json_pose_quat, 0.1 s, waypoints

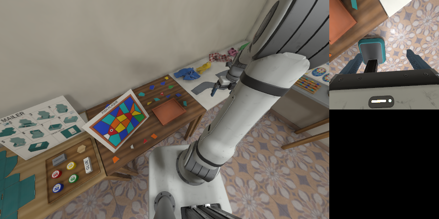R 427 -242 318, 0 0 -100, 1 -100 0, 110. Base. Camera -4 145 820, 56 -4 -83, -8 -100 0
{"arm": {"position": [0.427, -0.242, 0.318], "rotation": [0.000, -1.000, -0.005, 0.000], "gripper": 0.110}, "base": [0.000, 0.000, 0.000]}

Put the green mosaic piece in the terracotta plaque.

{"arm": {"position": [0.426, -0.242, 0.318], "rotation": [0.000, -1.000, 0.000, 0.000]}, "base": [0.017, -0.002, 0.147]}
